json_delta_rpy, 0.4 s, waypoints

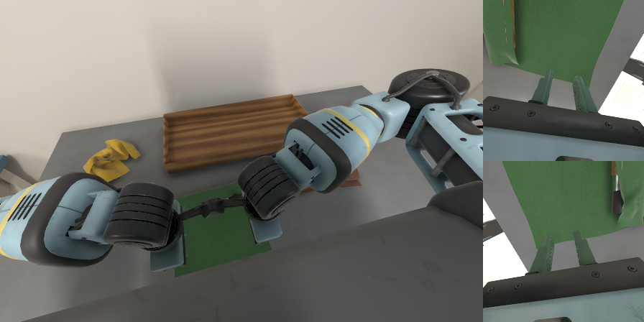R 302 -89 57, 9 1 -100, 100 1 9, 34. L 300 86 58, 8 0 -100, -100 0 -8, 34. Base. Head -14 52. Camera 159 -19 500, 60 -15 -78, -25 -97 0

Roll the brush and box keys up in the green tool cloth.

{"right": {"position": {"x": -54.5, "y": -6.7, "z": -23.2}, "rotation": {"roll": 0.1, "pitch": 2.7, "yaw": 0.0}}, "left": {"position": {"x": -53.5, "y": 4.4, "z": -23.0}, "rotation": {"roll": 0.0, "pitch": 2.7, "yaw": 0.0}}, "base": {"forward": 0.0, "left": -0.1, "turn_left": 0.0}}
